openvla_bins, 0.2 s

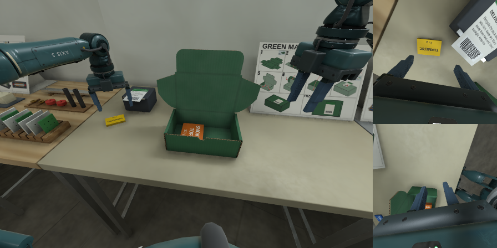R 278 -54 356, -1 78 62, 21 61 -77, 40. L -274 -73 569, 0 79 62, 94 -21 26, 101. Base. Head 9 38. Camera 381, 0 -78 -62

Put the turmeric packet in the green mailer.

128 128 128 128 128 128 93 113 130 136 129 114 116 235 128 128 128 128 128
